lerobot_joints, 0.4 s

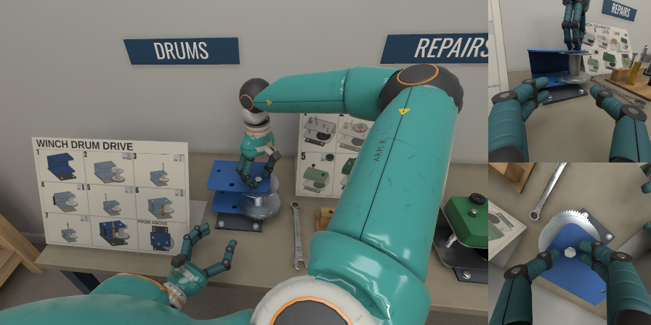R joints 108 67 -99 96 -75 73 109, 503 -243 143, -1 0 -100, -47 88 0, 28, tips 0 -24 145, 12 21 146, -12 22 146. L joints 13 11 -55 112 -56 -26 148, 375 -122 76, 79 -61 0, -61 -79 -1, 62, tips 0 40 146, 12 -39 147, -12 -39 147. Torso joints 464. Base. Camera -11 -182 648, 75 -4 -66, -10 -99 -6
{"right_j1.pos": 108.1, "right_j2.pos": 67.2, "right_j3.pos": -98.8, "right_j4.pos": 95.7, "right_j5.pos": -75.0, "right_j6.pos": 73.2, "right_j7.pos": 108.5, "right_grip.pos": 22, "right_thumb_x.pos": 0.0, "right_thumb_y.pos": -23.8, "right_thumb_z.pos": 145.4, "right_index_x.pos": 11.5, "right_index_y.pos": 20.6, "right_index_z.pos": 146.4, "right_middle_x.pos": -11.5, "right_middle_y.pos": 22.1, "right_middle_z.pos": 146.4, "left_j1.pos": 12.5, "left_j2.pos": 10.7, "left_j3.pos": -54.7, "left_j4.pos": 112.2, "left_j5.pos": -55.9, "left_j6.pos": -26.1, "left_j7.pos": 148.0, "left_grip.pos": 49, "left_thumb_x.pos": 0.0, "left_thumb_y.pos": 40.2, "left_thumb_z.pos": 145.7, "left_index_x.pos": 11.5, "left_index_y.pos": -38.9, "left_index_z.pos": 146.6, "left_middle_x.pos": -11.5, "left_middle_y.pos": -39.1, "left_middle_z.pos": 146.9, "t1.pos": 464.0, "forward.pos": 0.0, "left.pos": 0.0, "turn_left.pos": 0.0}

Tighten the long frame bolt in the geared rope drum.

{"right_j1.pos": 105.6, "right_j2.pos": 67.2, "right_j3.pos": -94.5, "right_j4.pos": 95.9, "right_j5.pos": -77.1, "right_j6.pos": 75.7, "right_j7.pos": 66.8, "right_grip.pos": 18, "right_thumb_x.pos": 0.0, "right_thumb_y.pos": -21.3, "right_thumb_z.pos": 145.9, "right_index_x.pos": 11.5, "right_index_y.pos": 20.7, "right_index_z.pos": 146.6, "right_middle_x.pos": -11.5, "right_middle_y.pos": 20.3, "right_middle_z.pos": 146.6, "left_j1.pos": 12.6, "left_j2.pos": 10.7, "left_j3.pos": -54.8, "left_j4.pos": 112.2, "left_j5.pos": -55.9, "left_j6.pos": -26.1, "left_j7.pos": 148.0, "left_grip.pos": 50, "left_thumb_x.pos": 0.0, "left_thumb_y.pos": 40.6, "left_thumb_z.pos": 145.7, "left_index_x.pos": 11.5, "left_index_y.pos": -39.2, "left_index_z.pos": 146.7, "left_middle_x.pos": -11.5, "left_middle_y.pos": -39.0, "left_middle_z.pos": 147.0, "t1.pos": 464.0, "forward.pos": -0.1, "left.pos": 0.0, "turn_left.pos": 0.0}
